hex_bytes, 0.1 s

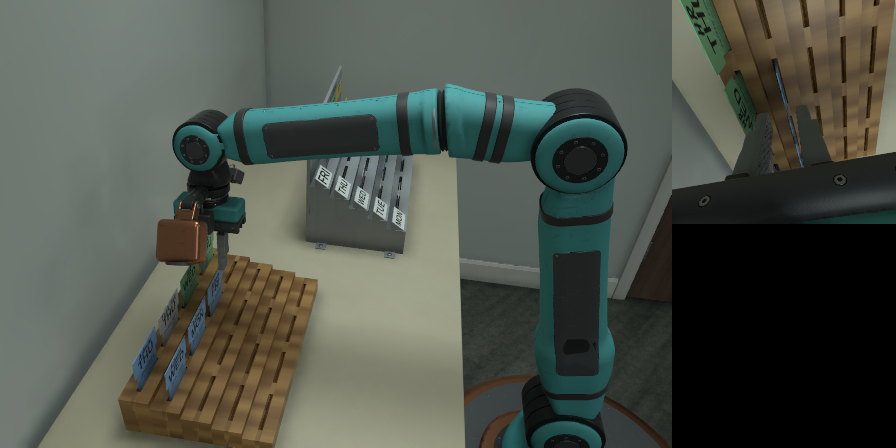R -192 647 792, -1 99 -13, 99 -1 -16, 24. Base. Camera 812, 2 58 82, 100 -4 0

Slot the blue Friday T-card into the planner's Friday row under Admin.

800800800800800800C70800800800
